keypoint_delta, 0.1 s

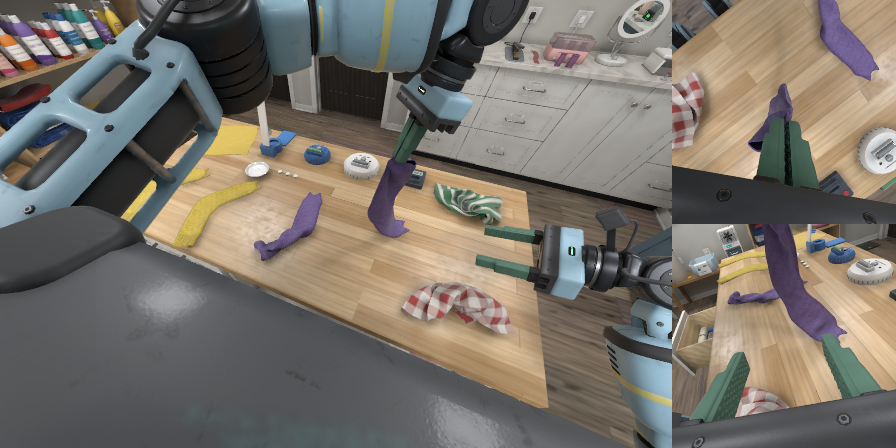R 280 367 237, -80 34 50, 54 2 84, 68. L 119 260 365, -27 96 -7, -30 -1 96, 2. Base. Head 22 52. Camera 1384, 0 79 62, 100 0 0

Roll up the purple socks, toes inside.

R500501500 L506485500496498504489498511 B500500500
